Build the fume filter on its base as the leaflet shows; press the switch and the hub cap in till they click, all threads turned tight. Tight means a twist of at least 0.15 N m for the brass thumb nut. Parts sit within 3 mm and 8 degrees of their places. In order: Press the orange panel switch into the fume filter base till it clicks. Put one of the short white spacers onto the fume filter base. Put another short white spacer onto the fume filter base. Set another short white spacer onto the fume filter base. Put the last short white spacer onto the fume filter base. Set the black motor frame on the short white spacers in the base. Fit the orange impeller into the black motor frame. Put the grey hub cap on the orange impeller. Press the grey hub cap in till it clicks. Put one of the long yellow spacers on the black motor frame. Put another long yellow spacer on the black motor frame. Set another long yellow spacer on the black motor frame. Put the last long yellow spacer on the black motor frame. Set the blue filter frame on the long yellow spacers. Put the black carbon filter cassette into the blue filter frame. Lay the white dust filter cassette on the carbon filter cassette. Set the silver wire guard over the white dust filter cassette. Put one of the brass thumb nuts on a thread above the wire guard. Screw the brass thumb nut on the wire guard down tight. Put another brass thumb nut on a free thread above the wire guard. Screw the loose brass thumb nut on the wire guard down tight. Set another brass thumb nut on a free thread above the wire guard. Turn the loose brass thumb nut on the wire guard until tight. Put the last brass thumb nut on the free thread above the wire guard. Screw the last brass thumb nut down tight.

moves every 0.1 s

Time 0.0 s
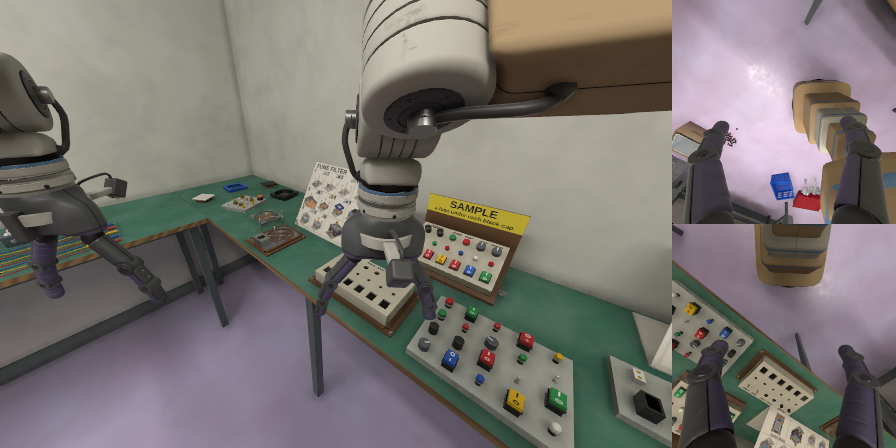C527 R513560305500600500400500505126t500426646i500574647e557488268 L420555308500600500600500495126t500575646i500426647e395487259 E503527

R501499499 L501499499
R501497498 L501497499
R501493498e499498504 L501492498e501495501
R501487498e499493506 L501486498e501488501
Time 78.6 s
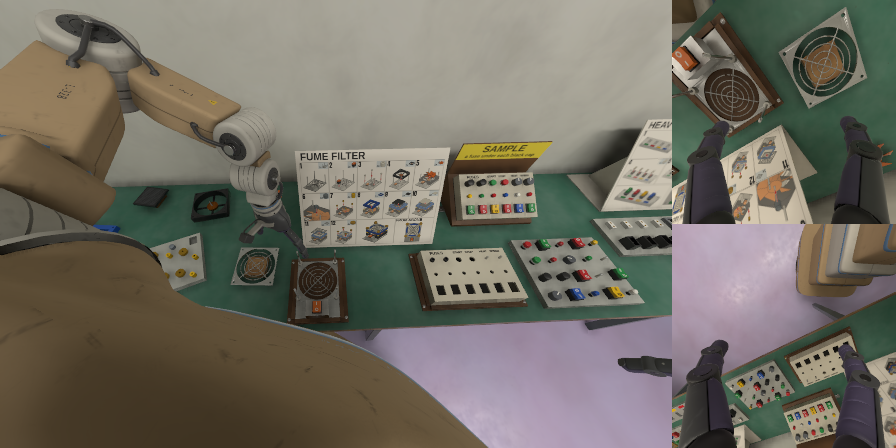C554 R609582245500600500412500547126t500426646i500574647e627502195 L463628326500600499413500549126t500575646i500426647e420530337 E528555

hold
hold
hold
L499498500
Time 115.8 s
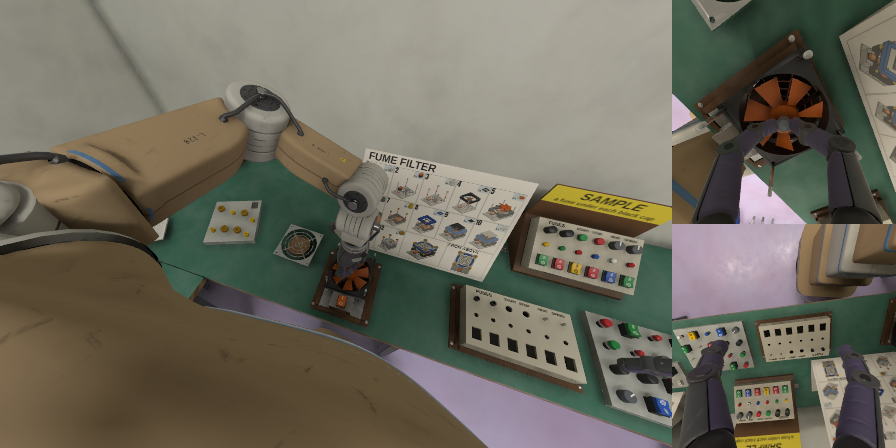C554 R609582246500600500412500547126t500426646i500574647e626502196 L510644314500600500575500566010t500513646i500487646e467548333 E528555

Lt500499500i500501500
Lt500502500i500498500
Lt500504500i500496500
Lt500504499i500496499
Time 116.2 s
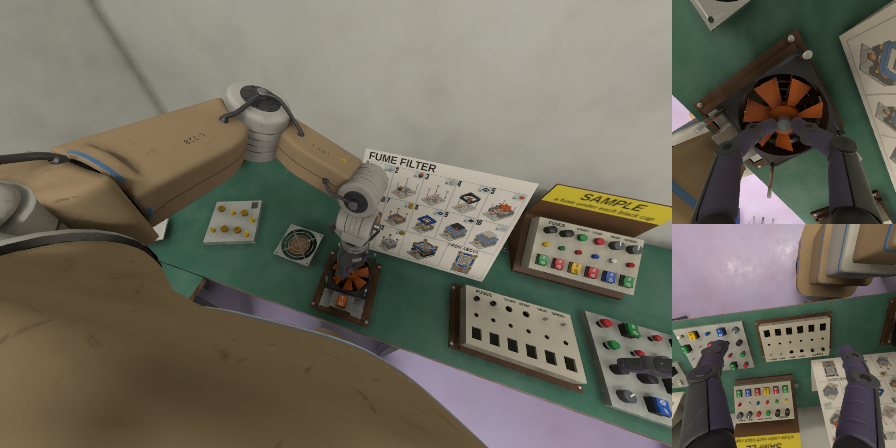C554 R609582246500600500412500547126t500426646i500574647e626502196 L510645314500600500575500566015t500516646i500484646e468548333 E528555

hold
Lt500502500i500498500
L499495499
L499489499500500501500t500498501i500502501
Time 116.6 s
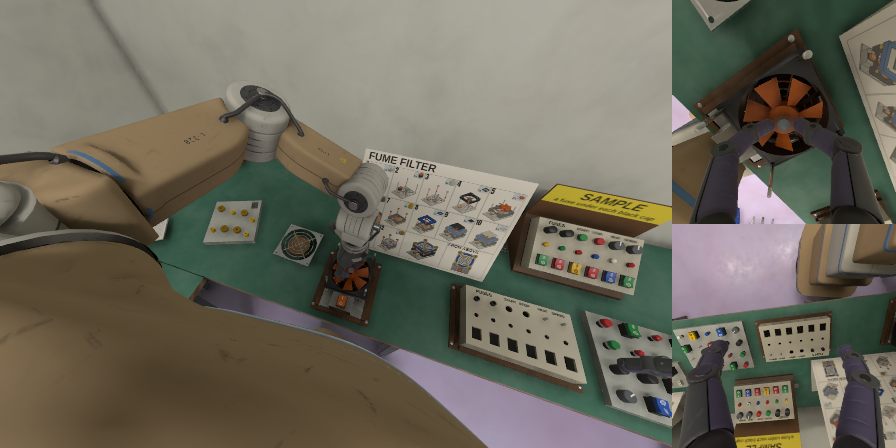C554 R609582246500600500412500547126t500426646i500574647e626502196 L510644314500600500575500566022t500519646i500481646e468548333 E528555

L499487499t500496501i500504501
L499490499t500495500i500504500
L498495499t500494500i500505500
Lt500494500i500506500
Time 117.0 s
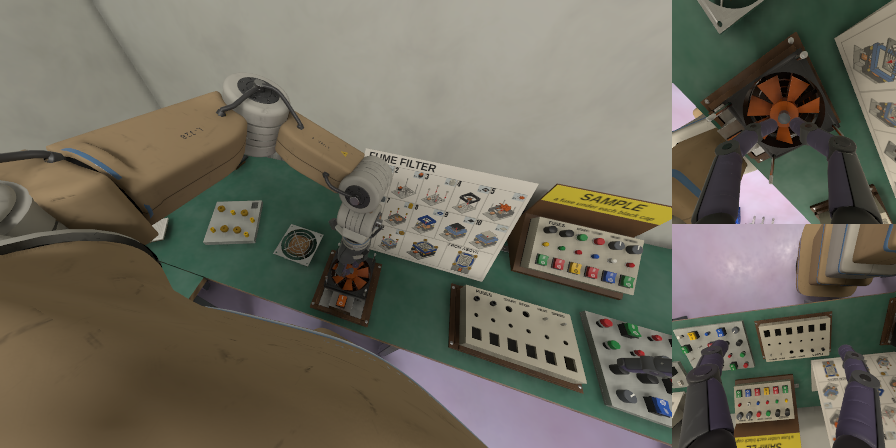C554 R609582246500600500412500547126t500426646i500574647e626502196 L510641314499600500575500566014t500515646i500485647e468545333 E528555

Lt500495500
Lt500494500i500506500
Lt500495500i500506500
Lt500496500i500506500
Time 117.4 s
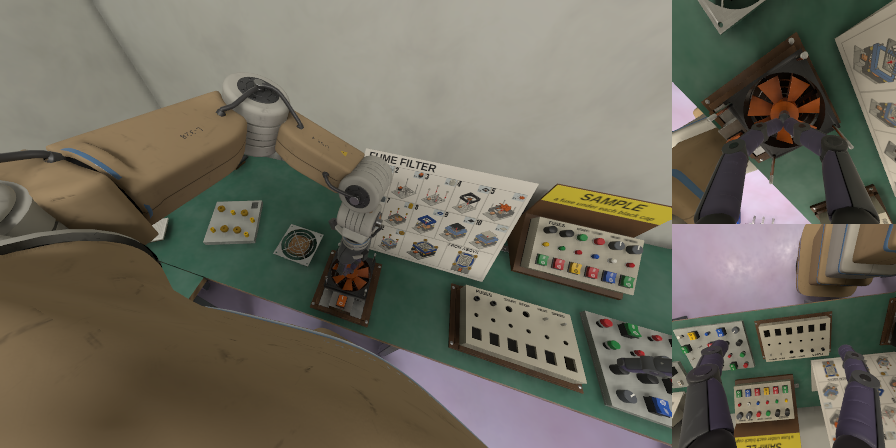C554 R609582246500600500412500547126t500426646i500574647e626502196 L510641314499600500575501566000t500507646i500491647e468545333 E528555

L499500500t500496499i500505498
Lt500493497i500509496
L499502499t500495498i500506497
L499504499i500507497
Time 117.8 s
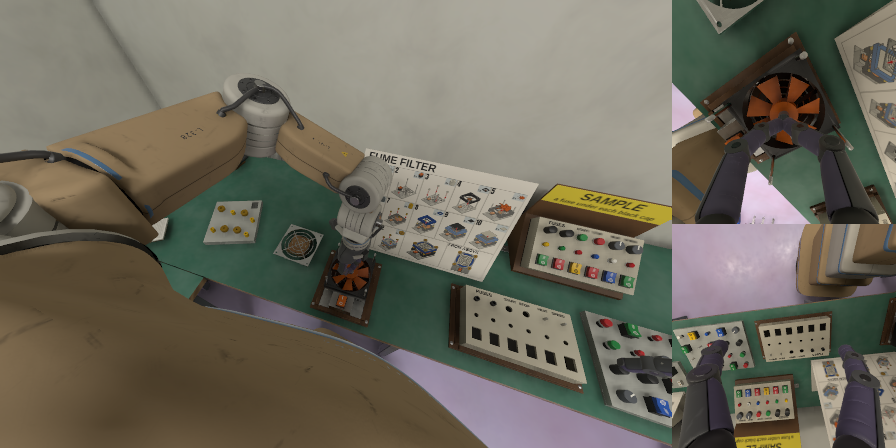C554 R609582246500600500412500547126t500426646i500574647e626502196 L510641314499600500575501566000t500505646i500493647e468546333 E528555

L498505499
L498506500t500496498i500506498
L498507500t500493497i500510496
L498508500
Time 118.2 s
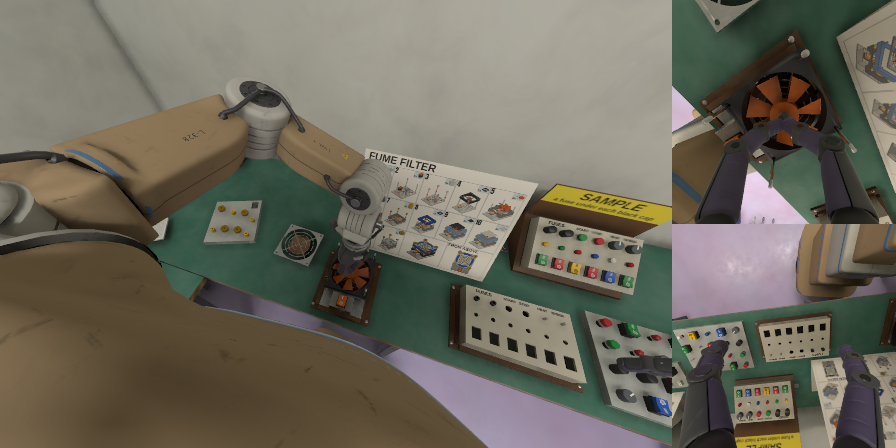C554 R609582246500600500412500547126t500426646i500574647e626502196 L510642314499600500575501566000t500506646i500493646e468547333 E528555

hold
hold
L498504500
L498500500i500510497
L498498500t500498498i500505498
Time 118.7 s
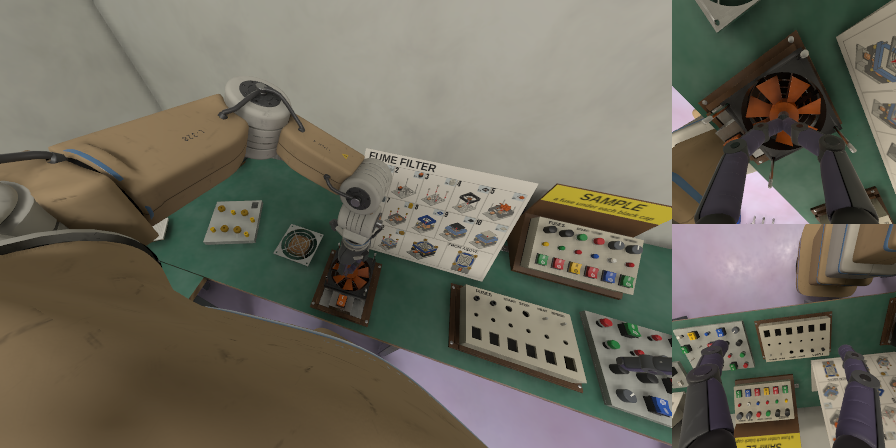C554 R609582246500600500412500547126t500426646i500574647e626502196 L510642314499600500575501566000t500505646i500493647e468546333 E528555

L498496499t500508500i500495500
L498495499t500514500i500489500
L499495499i500489500
hold
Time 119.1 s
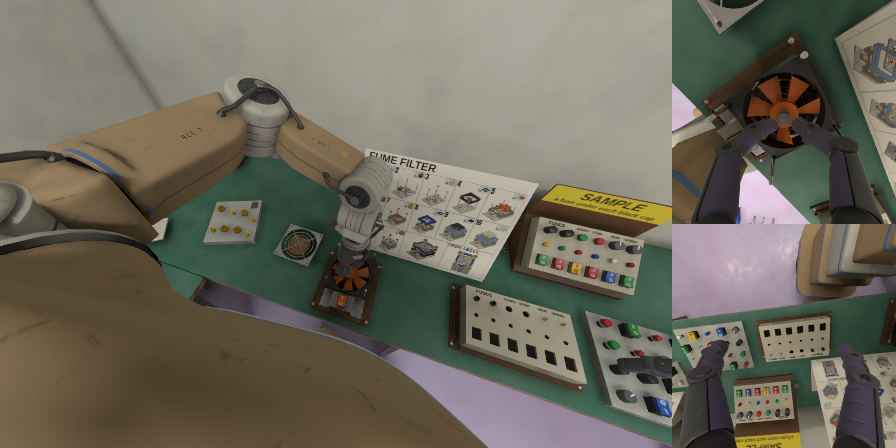C554 R609582246500600500412500547126t500426646i500574647e626502196 L510641314499600500575501566018t500518646i500484646e468546333 E528555

L499498499
hold
hold
L498494500
L496489501500501500500
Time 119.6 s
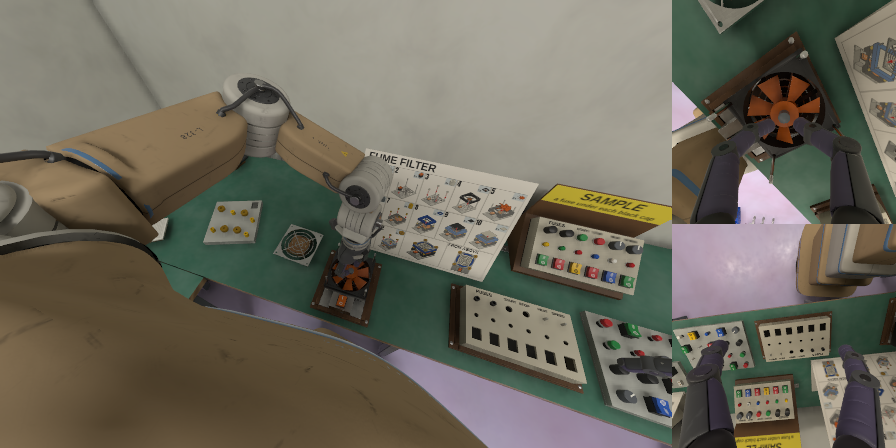C554 R609582246500600500412500547126t500426646i500574647e626502196 L510641314499600500575501566021t500519646i500482646e468545333 E528555

L490484505500503499500
L481482510500504500500
L468486518501507500500
L456492525501510500500e458487513
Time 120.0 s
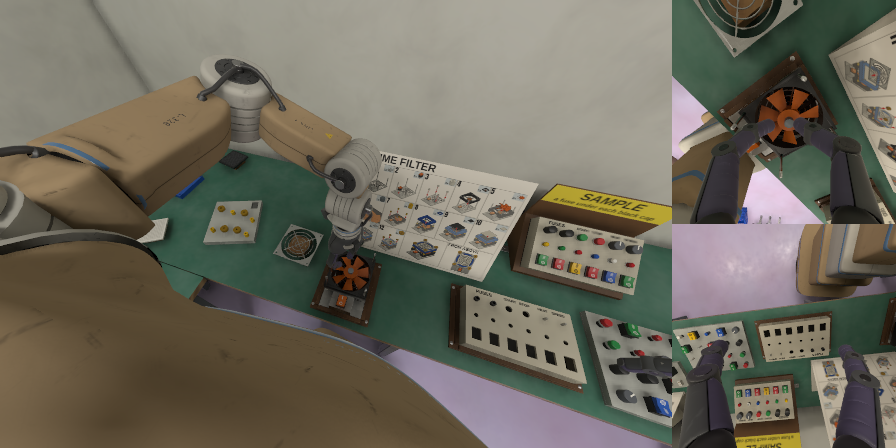C554 R609582246500600500412500547126t500426646i500574647e626502196 L503634318500600501579500561021t500519646i500482646e460540337 E528555

L447497531501513500500
L443501533501514500500
L440503535501514501500
L439504535502514501500
